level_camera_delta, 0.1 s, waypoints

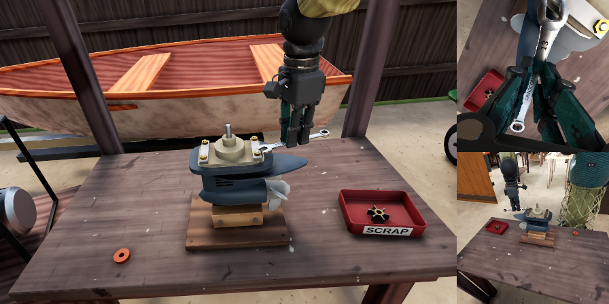R 124 296 481, 0 100 0, -30 0 95, 13. Base. Camera 553, -4 56 83, 100 7 0

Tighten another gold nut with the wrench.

R498499498500500500487 B500500500
